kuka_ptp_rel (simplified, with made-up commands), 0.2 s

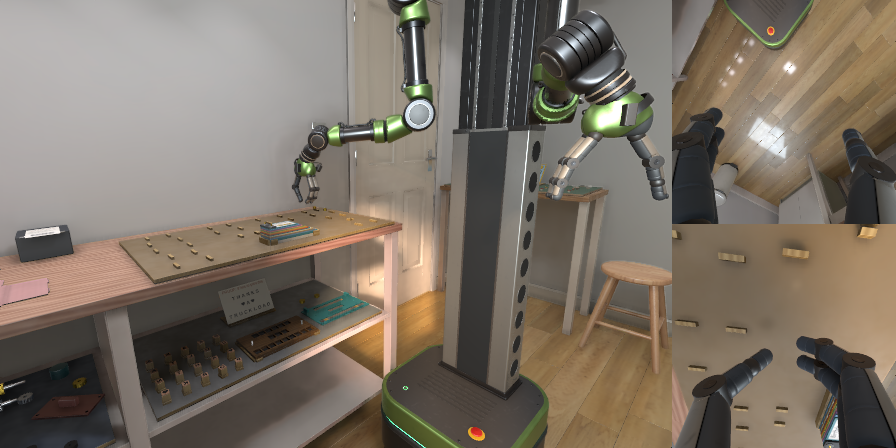R joints 52 -13 100 -21 -49 -145, 284 -523 106, 4 -2 -100, -21 98 -3, 26, tips 0 -21 145, 12 22 146, -12 21 146. L joints 22 -12 116 -42 -110 -89, 321 391 213, 0 0 -100, -58 82 0, 126, tips 0 75 145, 12 -74 147, -12 -74 147. Torso joints 839. Base. Camera 1018 530 295, -63 -75 -22, -76 65 -3

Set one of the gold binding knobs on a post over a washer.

R: PTP_REL {A1 6.37, A2 0.89, A3 -0.79, A4 0.51, A5 -0.26, A6 -0.71}
R: GRIP(22.1)
R: SET_thumb({thumb_x 0.0, thumb_y -1.3, thumb_z 0.2})
R: SET_index({index_x 0.0, index_y 1.4, index_z 0.2})
R: SET_middle({middle_x 0.0, middle_y 1.4, middle_z 0.2})
